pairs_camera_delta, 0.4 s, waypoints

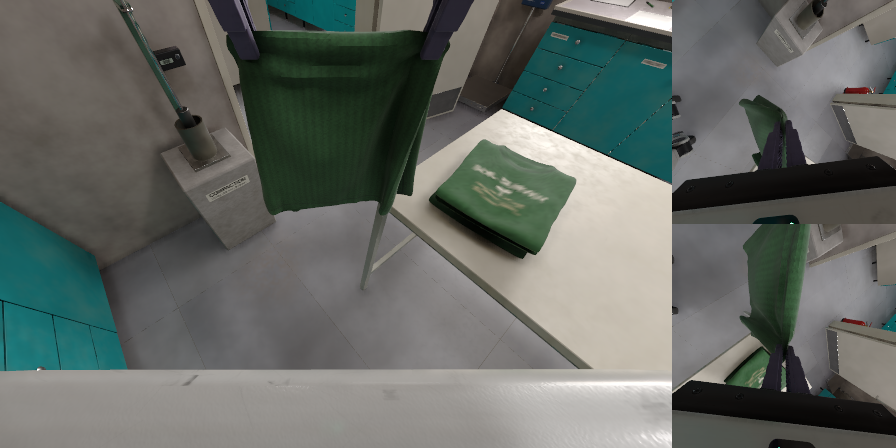R 119 -223 297, 0 12 99, 0 -99 12, 7. L -109 -224 298, 0 12 99, 0 -99 12, 7. Base. Head 0 55. Camera 1344, 0 -57 -82

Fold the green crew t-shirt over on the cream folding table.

R: position x=+0 y=+0 z=+0 rotation rx=+0.0 ry=+0.1 rz=+0.1 grip=-1 | L: position x=+0 y=+0 z=+0 rotation rx=+0.1 ry=+0.1 rz=+0.1 grip=-1 | base forward=+45 left=-6 turn_left=-14.4
